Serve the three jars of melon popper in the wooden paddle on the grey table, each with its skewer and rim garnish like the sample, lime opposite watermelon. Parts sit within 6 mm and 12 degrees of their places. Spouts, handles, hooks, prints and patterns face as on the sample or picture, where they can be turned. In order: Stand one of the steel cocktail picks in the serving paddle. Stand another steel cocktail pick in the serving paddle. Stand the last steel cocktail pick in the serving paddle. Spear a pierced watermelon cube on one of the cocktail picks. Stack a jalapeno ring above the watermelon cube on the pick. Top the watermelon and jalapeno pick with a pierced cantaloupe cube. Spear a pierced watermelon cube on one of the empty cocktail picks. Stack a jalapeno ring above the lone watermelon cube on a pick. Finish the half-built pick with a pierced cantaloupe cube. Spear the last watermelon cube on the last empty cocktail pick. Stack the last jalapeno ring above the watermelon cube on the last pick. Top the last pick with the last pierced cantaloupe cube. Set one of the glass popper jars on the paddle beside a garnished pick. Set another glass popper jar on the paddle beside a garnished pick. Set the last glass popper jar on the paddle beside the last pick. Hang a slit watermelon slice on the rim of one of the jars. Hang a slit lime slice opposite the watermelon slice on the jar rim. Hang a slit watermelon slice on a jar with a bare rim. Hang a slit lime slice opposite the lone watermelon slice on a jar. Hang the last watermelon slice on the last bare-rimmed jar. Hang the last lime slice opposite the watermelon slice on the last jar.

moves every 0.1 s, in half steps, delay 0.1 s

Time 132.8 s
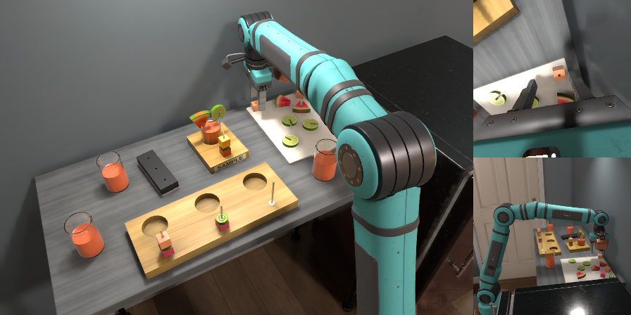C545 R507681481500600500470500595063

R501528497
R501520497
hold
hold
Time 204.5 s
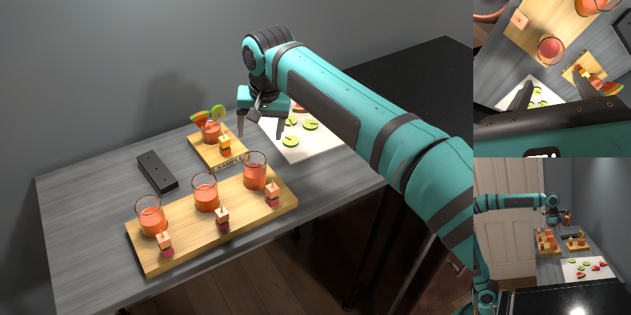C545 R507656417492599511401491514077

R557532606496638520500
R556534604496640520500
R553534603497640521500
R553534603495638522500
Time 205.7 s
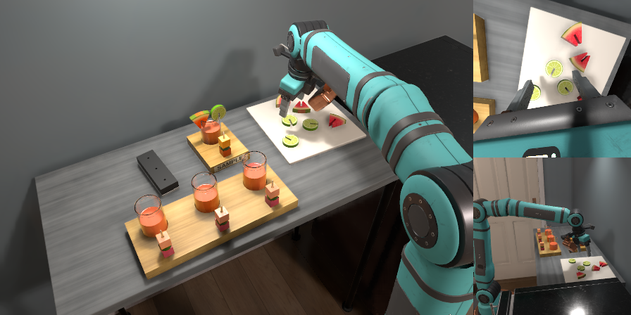C545 R532673467490597521569491572077

R546528587497574517500
R535520563499550512500
R520512537
R510504517501514502500
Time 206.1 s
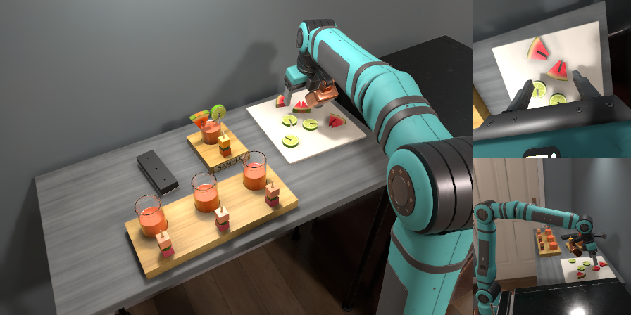C545 R538678480490597523592500540077

hold
hold
hold
hold
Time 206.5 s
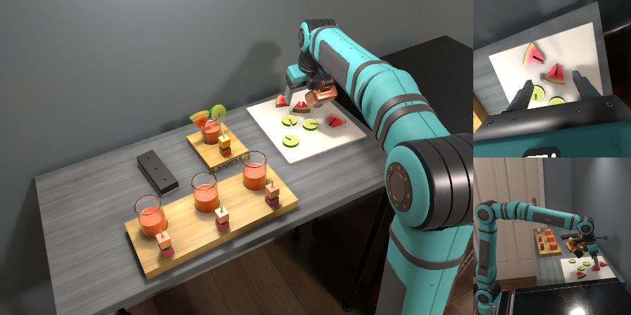C545 R539678482491597524593500536077

R499510498500498500479
R501524497
R501540497
R501546497
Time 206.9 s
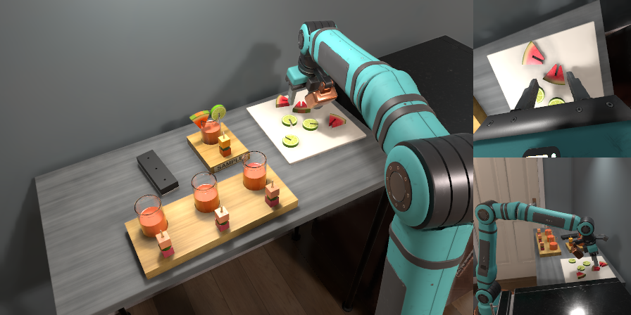C545 R539680482491597524593500537056

R499542498
R499534498
R499522498
hold
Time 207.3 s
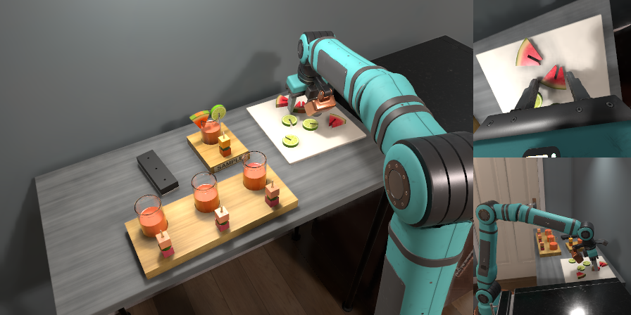C545 R539687482490597524593500537056

hold
hold
hold
R499496498502500499487
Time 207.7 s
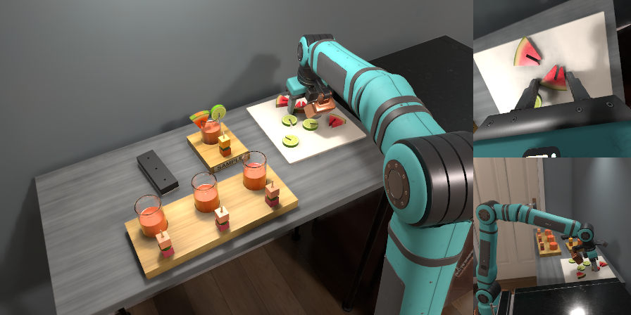C545 R539688482491597524593500537056

hold
hold
hold
R501494497
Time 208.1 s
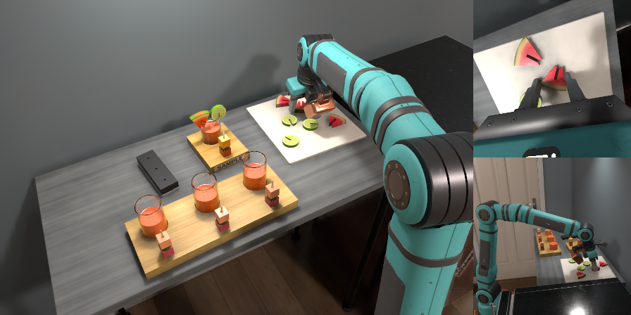C545 R539688482491597524593499537046

R501480497
R502460499
R501428502506492495500
R500402500515484489500
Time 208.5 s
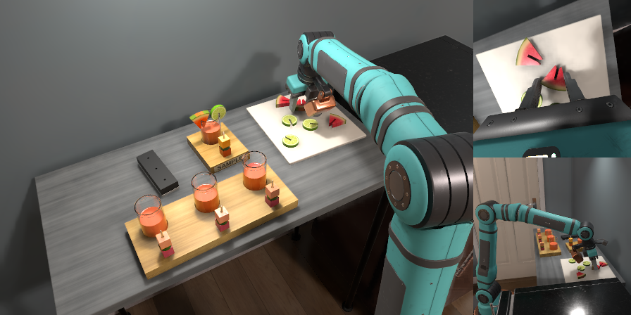C545 R539685482491597524593499537045

R492396493519476484500
R480402476519470480500
R455420446518458472500
R428434414518444463500
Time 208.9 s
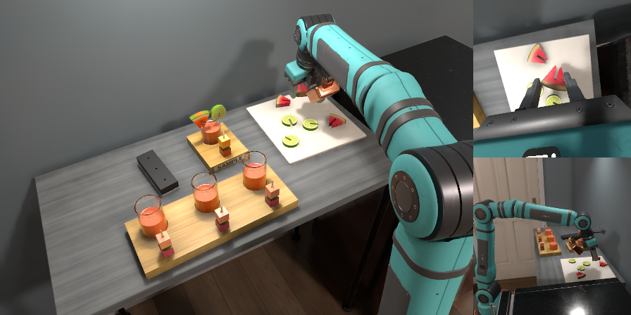C545 R538671480495595532587489548045

R407450387516430450500
R393458372517418443500
R387466365517408434500
R385468364518402430500
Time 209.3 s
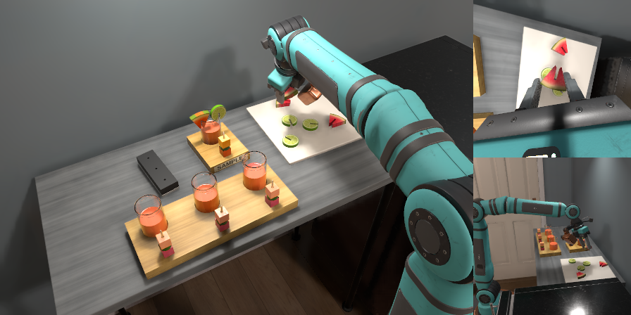C545 R525663465505591540559465572045

R384470363519396423500
R382470363520394420500
R380470364522392416500
R379468367524392415500
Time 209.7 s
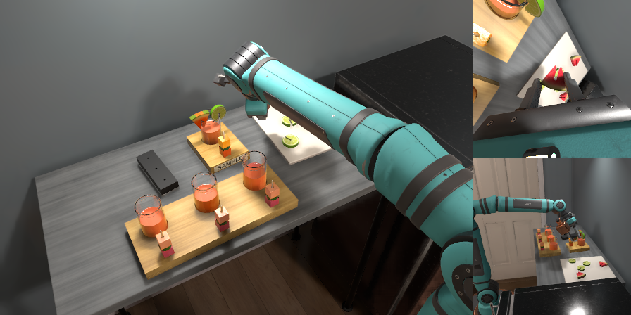C545 R507659444515582555497445583045

R377468368528392414500
R376466369531394412500
R375466367534396413500
R371466364537400414500
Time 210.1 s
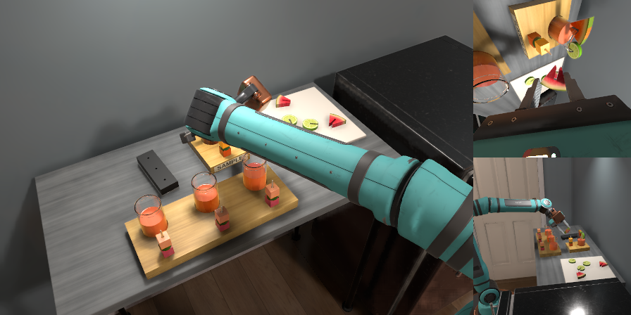C545 R489654425513566574432452555045

R370466362539404415500
R368468361543408418500
R368468361545414423500
R367470360548420429500
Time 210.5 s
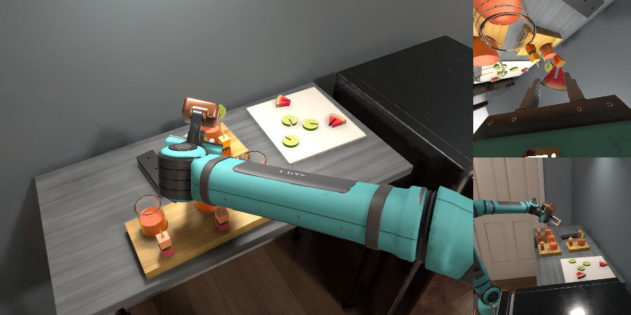C545 R469649404497546589401484505045

R367478360546426434500
R370490362544432439500
R386510377537444447500
R406530396530456455500
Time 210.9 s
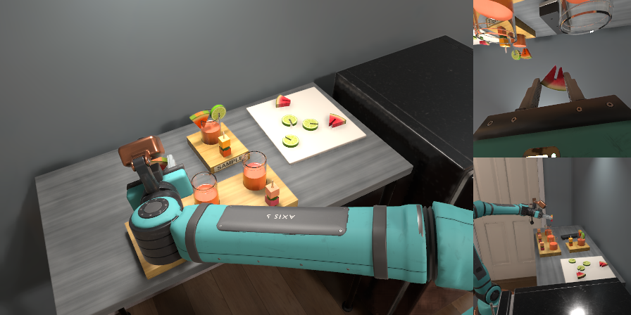C545 R450646383475529593408522468045

R435542429521470466500
R462544458513480476500
R482530482507490486500
R494518492
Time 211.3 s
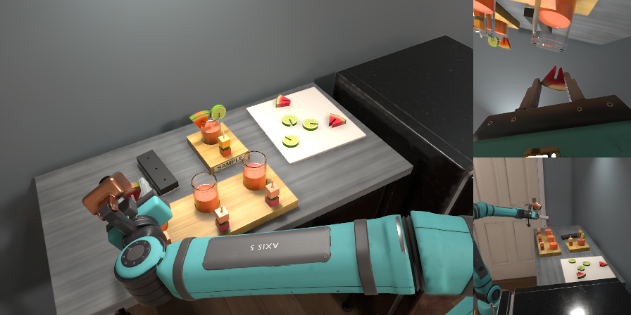C545 R440652372465523591420543458045

R498506496501498497500
hold
hold
hold
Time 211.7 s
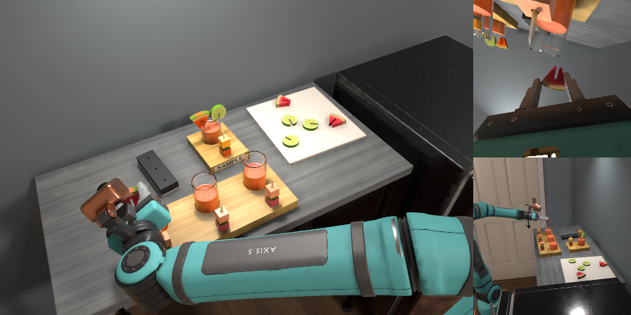C545 R439653372464523590422545457045

hold
hold
R504498500
hold
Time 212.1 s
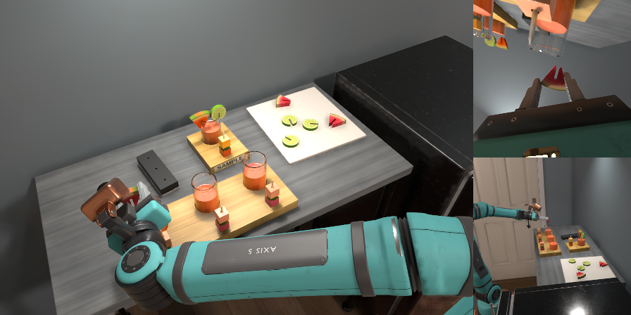C545 R439654372464523590422545457045

hold
R504510500
R504520498499500503500
R504530498
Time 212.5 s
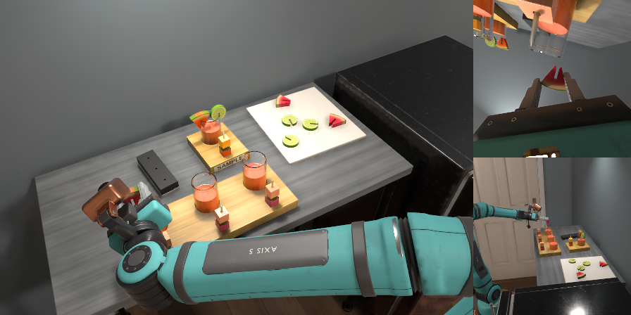C545 R439654372464523590422545457045

R502532499
R502532499
R502532499
R504530498
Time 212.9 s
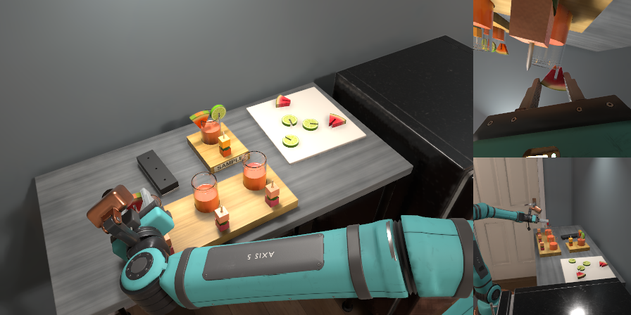C545 R439659372464523590421544457045

R504530498
hold
R502512499
hold
